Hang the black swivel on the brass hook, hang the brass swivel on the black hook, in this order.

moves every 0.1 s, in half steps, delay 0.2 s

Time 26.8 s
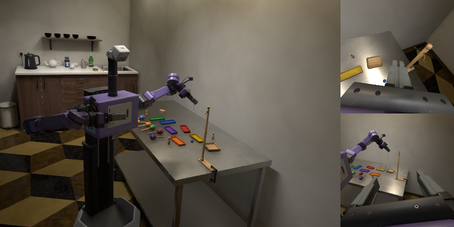C518 R447610552577507563563474427094e338633561 L551618666581558489488498401004e514610752

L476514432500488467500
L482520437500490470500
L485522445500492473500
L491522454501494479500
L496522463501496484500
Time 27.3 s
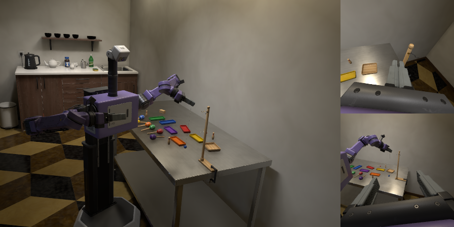C518 R447610551577507563563474427094e338633561 L547620654591540496496499400004e515598737

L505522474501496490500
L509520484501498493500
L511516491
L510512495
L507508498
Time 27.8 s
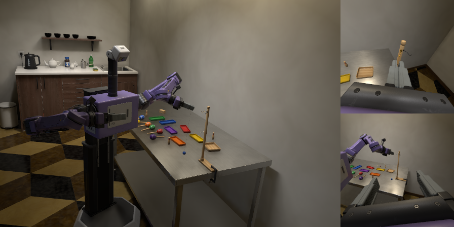C518 R447610551577507563563474427094e338633561 L547624648595531499499500400004e515595728

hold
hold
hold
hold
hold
